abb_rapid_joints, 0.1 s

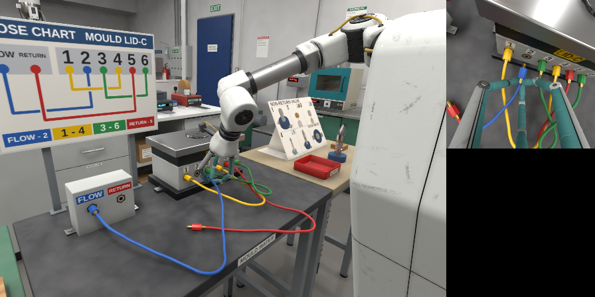R joints 112 36 -124 105 -111 58 -8, 610 -136 75, 49 -5 -87, -8 -100 1, 6, tips 0 -11 201, 6 6 199, -6 7 200. Torso joints 367. Base. Camera -15 268 429, 77 -55 -32, -57 -82 4
MoveAbsJ [112.3,35.6,-123.9,105.4,-110.9,58.3,-7.9], vmax, fine, tool0;
g_MoveTo 6.0;
Set_thumb [0.0,-10.6,201.0];
Set_index [6.0,6.0,199.2];
Set_middle [-5.6,7.2,200.2];
Set_torso [367.1];
Set_base [0.0,0.0,0.0];

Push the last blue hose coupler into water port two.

MoveAbsJ [112.2,35.9,-123.9,105.2,-111.3,57.7,-8.2], vmax, fine, tool0;
g_MoveTo 0.0;
Set_thumb [0.0,5.4,195.4];
Set_index [4.1,-9.2,195.8];
Set_middle [-5.2,2.5,199.2];
